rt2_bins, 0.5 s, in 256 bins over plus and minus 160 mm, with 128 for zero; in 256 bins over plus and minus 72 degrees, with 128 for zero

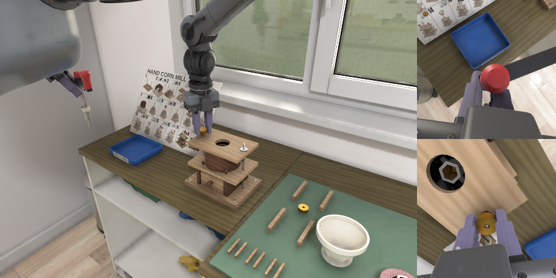R 452 -190 956, 0 0 -100, -65 76 0, 26. L 453 239 1043, 23 -52 -82, -91 -42 0, 15. Base. Camera -299 -462 1366, 83 28 -49, 30 -95 -3

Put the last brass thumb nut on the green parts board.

0 128 128 131 128 128 217 255 128 128 128 128 128 128 255 128 128 128
